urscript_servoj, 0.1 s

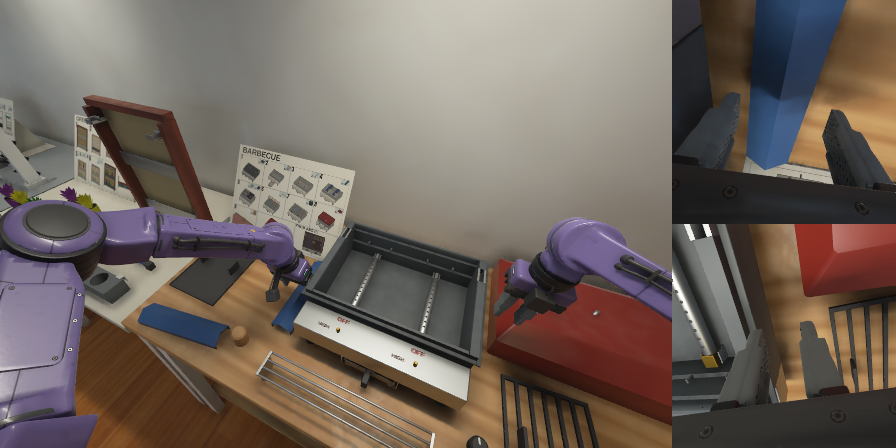R joints 90 60 91 102 -54 -102 -94, 517 -257 932, 3 12 -99, -22 -97 -13, 29. L joints 110 40 44 95 -69 -50 50, 573 218 815, 24 -11 -97, 22 97 -5, 72. Torso joints 719. Base. Camera 133 18 1443, 74 17 -65, 22 -98 0
servoj([1.5751, 1.0478, 1.5801, 1.7735, -0.9439, -1.7804, -1.6438]) # right
rq_move(176) # right
servoj([1.9156, 0.6988, 0.7654, 1.6512, -1.2119, -0.8708, 0.8651]) # left
rq_move(61) # left
set_torso([0.719])
set_base([0.000, 0.000, 0.0000])

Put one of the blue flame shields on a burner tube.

servoj([1.4946, 1.1310, 1.5501, 1.7841, -1.0366, -1.6746, -1.7684]) # right
servoj([1.9095, 0.6986, 0.7649, 1.6489, -1.2204, -0.8632, 0.8660]) # left
set_base([0.000, 0.000, 0.0002])
